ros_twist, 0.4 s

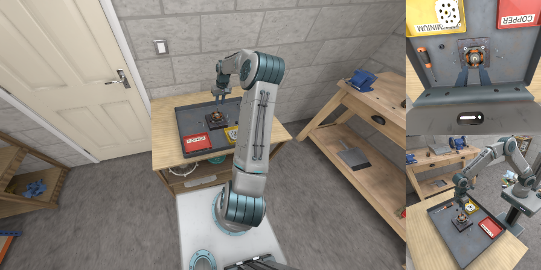R 647 -113 198, -1 1 -100, -5 100 1, 25. Base. Camera -3 134 756, 60 -13 -79, -21 -98 0

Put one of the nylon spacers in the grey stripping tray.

twist: {linear: {x: 0.018, y: 0.011, z: -0.048}, angular: {x: 0.00, y: 0.01, z: 0.00}}
gripper: {position: 0.022}
cmd_vel: {linear: {x: 0.000, y: 0.000}, angular: {z: 0.000}}
